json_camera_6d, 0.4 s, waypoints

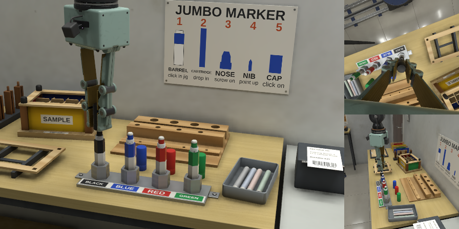R -161 7 1045, -3 94 33, -74 -24 63, 24. Camera 508, 2 -94 -33
{"arm": {"position": [-0.161, 0.007, 1.045], "rotation": [-0.677, 0.224, -0.701, -0.735, -0.242, 0.633], "gripper": 0.024}}

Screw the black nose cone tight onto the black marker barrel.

{"arm": {"position": [-0.161, 0.023, 1.051], "rotation": [-0.684, 0.229, -0.692, -0.729, -0.246, 0.639], "gripper": 0.000}}
